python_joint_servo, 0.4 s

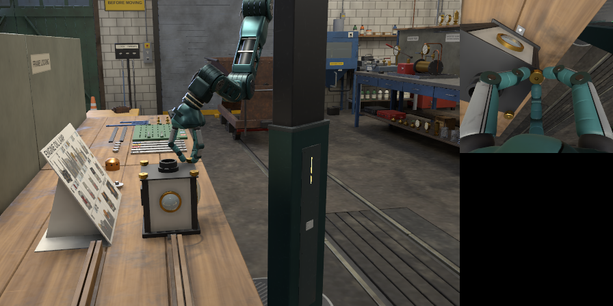R joints -114 32 75 -34 -86 -124, -70 486 186, -1 -1 -100, -59 -80 1, 25, tips 0 -20 151, 18 10 151, -18 10 152. Torso joints 827. Base. Camera -1084 1362 517, 68 -70 -23, -72 -69 -1
arm.servo_j([-1.987, 0.563, 1.317, -0.587, -1.506, -2.163])
arm.gripper.move(0.025)
arm.move_thumb(0.000, -0.020, 0.151)
arm.move_index(0.018, 0.010, 0.151)
arm.move_middle(-0.018, 0.010, 0.152)
torso.move(0.827)
base.move(0.000, 0.000, 0.000)

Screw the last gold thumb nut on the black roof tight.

arm.servo_j([-1.899, 0.463, 1.490, -0.152, -1.271, -2.921])
arm.gripper.move(0.027)
arm.move_thumb(0.000, -0.021, 0.151)
arm.move_index(0.019, 0.011, 0.151)
arm.move_middle(-0.019, 0.011, 0.152)
